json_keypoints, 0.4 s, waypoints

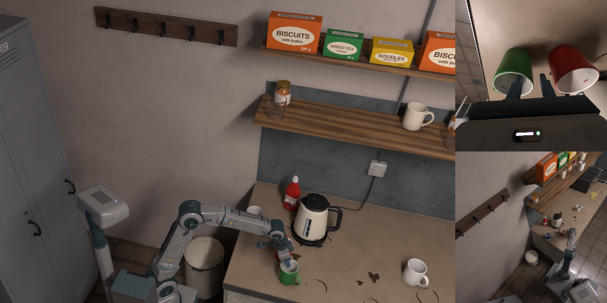R 284 -505 86, 12 -31 -94, 93 35 1, 36. Camera -873 -503 1577, 76 19 -62, 27 -96 3
{"arm": {"points": [269.0, -468.1, 199.6, 257.4, -514.7, 86.1, 309.7, -494.9, 86.4]}}

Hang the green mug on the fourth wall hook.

{"arm": {"points": [271.1, -475.5, 178.3, 259.5, -522.2, 64.9, 311.8, -502.4, 65.2]}}
